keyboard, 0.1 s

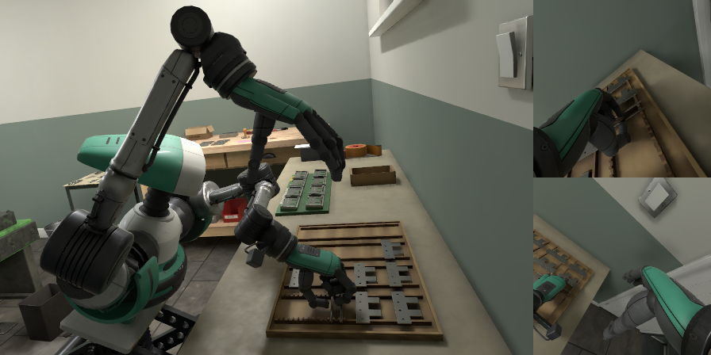R 20 130 520, -1 100 0, 99 1 -17, 96, tips 15 -12 123, 21 106 124, 4 106 125, -13 107 122, -28 104 102. L 75 439 656, 19 98 -5, -96 19 19, 3, tips 18 -34 106, 18 -60 107, 6 -43 74, -10 -40 66, -21 -39 60. Base. Camera 1304, -3 25 97, 99 13 0

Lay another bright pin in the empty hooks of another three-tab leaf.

L> x3 thumb 0 -4 0 index 0 4 0
